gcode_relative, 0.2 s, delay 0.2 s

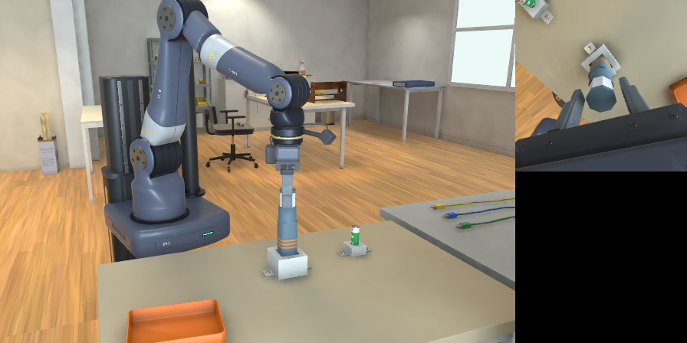R 474 130 172, 0 0 -100, 80 -60 0, 54. Camera 1214 -432 480, -81 53 -26, 55 83 -1

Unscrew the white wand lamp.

G91 G1 X0.1 Y-0.2 Z0.0 A-0.1 B0.1 C-0.1 S0.5
